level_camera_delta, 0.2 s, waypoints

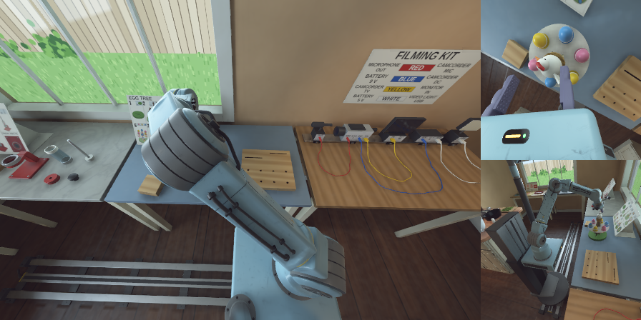R -236 465 520, -29 88 37, 78 0 62, 72. Base. Head 2 53. Camera 776, 0 80 61, 100 0 0

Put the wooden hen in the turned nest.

R507463492500500500501 B500500500 E500500
